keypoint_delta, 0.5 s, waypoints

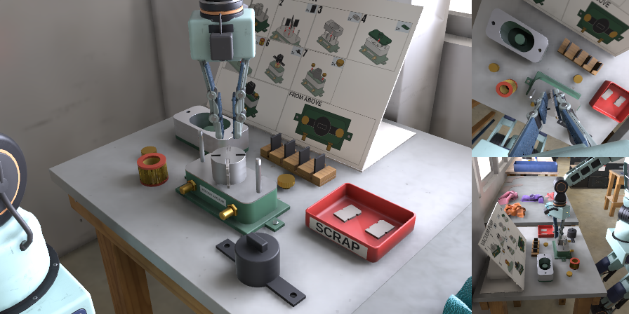R -31 390 755, 0 100 -1, 100 0 -3, 16. Camera 513, -2 51 86, 100 5 0

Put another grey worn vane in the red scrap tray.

R500536499501501502501501503
